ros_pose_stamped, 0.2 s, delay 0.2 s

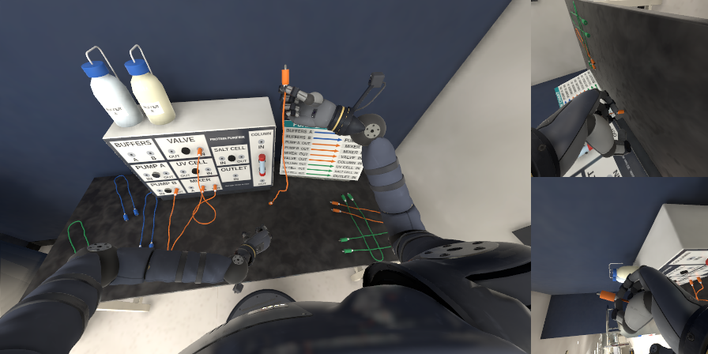R 495 -164 577, 5 87 50, 91 16 -38, 0, tips 17 35 107, 19 51 108, 7 44 65, -10 42 58, -22 41 53. L 393 -56 74, 84 5 -54, 10 96 25, 21, tips 17 -22 107, 17 -72 108, 7 -43 74, -10 -41 66, -21 -40 59. Base. Head -16 52. Camera 123 -21 763, 60 -17 -78, -28 -96 0
right_pose: {position: {x: 0.4954, y: -0.1642, z: 0.5771}, orientation: {x: -0.433, y: -0.253, z: -0.482, w: 0.719}}
right_gripper: {position: 0.0000}
right_thumb: {thumb_x: 0.0175, thumb_y: 0.0351, thumb_z: 0.1068}
right_index: {index_x: 0.0191, index_y: 0.0514, index_z: 0.1081}
right_middle: {middle_x: 0.0066, middle_y: 0.0439, middle_z: 0.0652}
right_ring: {ring_x: -0.0097, ring_y: 0.0421, ring_z: 0.0582}
right_little: {little_x: -0.0218, little_y: 0.0408, little_z: 0.0526}
left_pose: {position: {x: 0.3928, y: -0.0558, z: 0.0740}, orientation: {x: 0.105, y: 0.871, z: 0.086, w: 0.473}}
left_gripper: {position: 0.0209}
left_thumb: {thumb_x: 0.0167, thumb_y: -0.0218, thumb_z: 0.1065}
left_index: {index_x: 0.0169, index_y: -0.0723, index_z: 0.1078}
left_middle: {middle_x: 0.0066, middle_y: -0.0430, middle_z: 0.0739}
left_ring: {ring_x: -0.0097, ring_y: -0.0405, ring_z: 0.0663}
left_little: {little_x: -0.0211, little_y: -0.0396, little_z: 0.0592}
base: {forward: 0.0000, left: 0.0000, turn_left: 0.000}
head: {pan: -0.282, tilt: 0.901}

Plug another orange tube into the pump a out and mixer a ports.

right_pose: {position: {x: 0.4953, y: -0.1643, z: 0.5724}, orientation: {x: -0.433, y: -0.253, z: -0.481, w: 0.719}}
right_gripper: {position: 0.0003}
right_thumb: {thumb_x: 0.0177, thumb_y: 0.0395, thumb_z: 0.1046}
right_index: {index_x: 0.0201, index_y: 0.0464, index_z: 0.1051}
right_middle: {middle_x: 0.0066, middle_y: 0.0440, middle_z: 0.0654}
right_ring: {ring_x: -0.0097, ring_y: 0.0422, ring_z: 0.0584}
right_little: {little_x: -0.0216, little_y: 0.0408, little_z: 0.0526}
left_pose: {position: {x: 0.3928, y: -0.0556, z: 0.0740}, orientation: {x: 0.105, y: 0.871, z: 0.086, w: 0.473}}
left_gripper: {position: 0.0211}
left_thumb: {thumb_x: 0.0166, thumb_y: -0.0217, thumb_z: 0.1064}
left_index: {index_x: 0.0168, index_y: -0.0722, index_z: 0.1078}
left_middle: {middle_x: 0.0066, middle_y: -0.0430, middle_z: 0.0740}
left_ring: {ring_x: -0.0097, ring_y: -0.0406, ring_z: 0.0664}
left_little: {little_x: -0.0216, little_y: -0.0398, little_z: 0.0586}
base: {forward: 0.0001, left: 0.0000, turn_left: 0.000}
